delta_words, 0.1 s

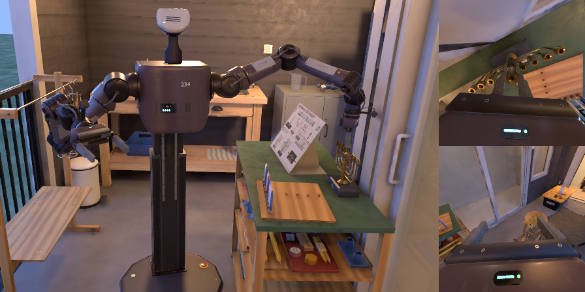R -313 400 1063, 73 34 -59, -62 -3 -78, 110. L 579 511 1569, 2 100 -2, -48 -1 -88, 25. Base. Camera 725, 1 33 95, 100 -4 0

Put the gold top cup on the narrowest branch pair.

R left 1 L down 5 cw 11 close 4 B500500500
